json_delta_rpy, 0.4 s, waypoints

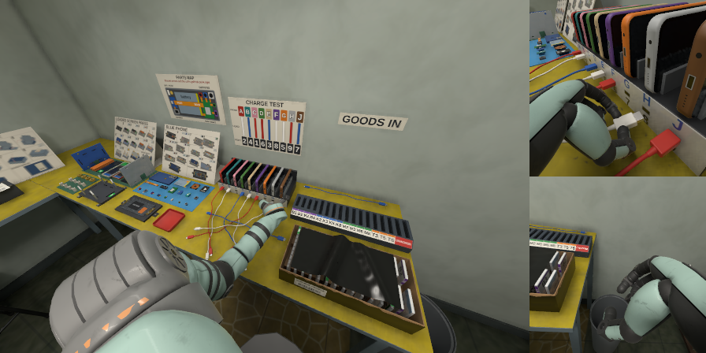R 382 -285 1014, 2 57 -82, 100 -3 0, 14, tips 14 21 91, 14 58 92, 6 37 62. L 517 467 818, 62 14 -77, 19 -98 -3, 5, tips 15 -26 90, 16 -51 92, 6 -38 52. Base. Head 43 35. Camera 85 60 1461, 56 56 -61, 69 -73 -4

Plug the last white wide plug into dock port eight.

{"right": {"position": {"x": -0.1, "y": 0.1, "z": -0.1}, "thumb": {"thumb_x": -0.1, "thumb_y": 0.1, "thumb_z": 0.0}, "index": {"index_x": 0.0, "index_y": 0.7, "index_z": 0.0}, "middle": {"middle_x": 0.0, "middle_y": 0.0, "middle_z": 0.1}}, "left": {"position": {"x": 8.6, "y": 3.4, "z": -0.3}, "rotation": {"roll": -0.1, "pitch": -2.3, "yaw": 3.0}, "grip": 0.00, "thumb": {"thumb_x": 0.8, "thumb_y": -8.0, "thumb_z": -3.7}, "index": {"index_x": 1.0, "index_y": 8.0, "index_z": -4.2}, "middle": {"middle_x": 0.0, "middle_y": 0.0, "middle_z": -0.1}}, "base": {"forward": 0.0, "left": -0.1, "turn_left": 0.0}}
